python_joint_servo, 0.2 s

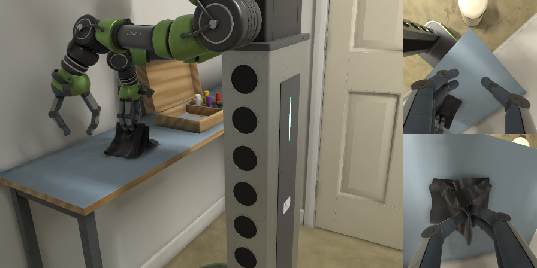R joints -44 -2 93 -24 -105 -61, 350 13 78, -4 22 -98, -19 96 22, 0, tips 0 -11 145, 12 5 147, -12 7 147. L joints 3 -40 132 -26 -61 -137, 268 273 163, 1 -1 -100, 76 65 0, 40, tips 0 29 146, 12 -28 147, -12 -27 147. Torso joints 780. Base. Camera -485 835 443, 53 -78 -33, -83 -55 -4
right.servo_j([-0.762, -0.037, 1.617, -0.410, -1.825, -1.057])
right.gripper.move(0.000)
right.move_thumb(0.000, -0.011, 0.145)
right.move_index(0.012, 0.005, 0.147)
right.move_middle(-0.012, 0.007, 0.147)
left.servo_j([0.058, -0.694, 2.308, -0.452, -1.065, -2.385])
left.gripper.move(0.040)
left.move_thumb(0.000, 0.029, 0.146)
left.move_index(0.012, -0.028, 0.147)
left.move_middle(-0.012, -0.027, 0.147)
torso.move(0.780)
base.move(0.000, 0.000, 0.000)

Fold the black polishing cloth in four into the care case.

right.servo_j([-0.676, -0.118, 1.805, -0.359, -1.794, -1.234])
right.move_thumb(0.000, 0.010, 0.134)
right.move_index(0.012, -0.010, 0.139)
right.move_middle(-0.012, -0.010, 0.139)
left.servo_j([0.057, -0.694, 2.307, -0.453, -1.064, -2.384])
left.gripper.move(0.039)
